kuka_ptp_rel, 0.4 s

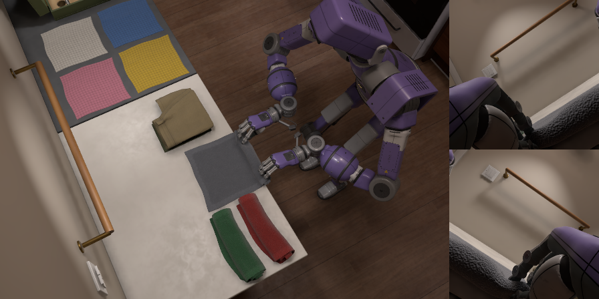R joints 57 36 -73 117 -49 -72 90, 520 -64 823, 74 3 -67, 67 -1 74, 5, tips 17 33 125, 29 52 125, 5 52 126, -13 48 122. L joints 52 41 -67 119 -50 -67 90, 520 95 825, 74 -3 -67, -67 0 -74, 5, tips 17 -34 125, 23 -53 125, 4 -55 126, -13 -50 121. Torso joints 375. Base. Camera 958 632 2415, -20 -39 -90, -89 46 0

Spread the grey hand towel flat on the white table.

R: PTP_REL {A1 4.22, A2 -0.18, A3 4.36, A4 4.15, A5 20.57, A6 -3.26, A7 -10.63}
R: GRIP(0.0)
L: PTP_REL {A1 5.27, A2 0.21, A3 3.28, A4 4.29, A5 22.18, A6 -3.94, A7 -11.39}
L: GRIP(0.0)
L: SET_thumb({thumb_x 0.0, thumb_y -1.2, thumb_z -0.4})
